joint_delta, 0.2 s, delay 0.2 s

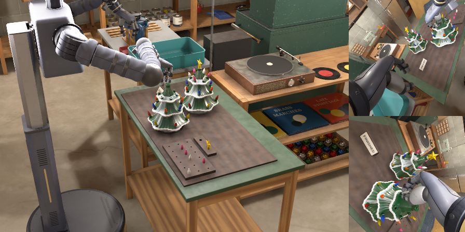R joints 65 22 -84 105 33 -90 53, 510 -42 1024, 0 -33 -94, 93 35 -13, 3, tips 16 38 125, 24 54 125, 7 58 125, -10 41 57, -22 41 51. L joints 9 68 3 124 79 -75 -3, 441 319 1152, 0 0 -100, -82 58 -1, 34, tips 15 -22 124, 24 -71 125, 6 -71 125, -10 -40 66, -21 -39 59. Torso joints 854. Base. Camera -143 -1928 2037, 30 80 -52, 94 -35 -1

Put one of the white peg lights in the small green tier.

R496503498502495504502497t501508498i499497498m500495498r500500500l500500500 L501500499501500500501501t500500500m500500500r500500499l500500500 B500500500
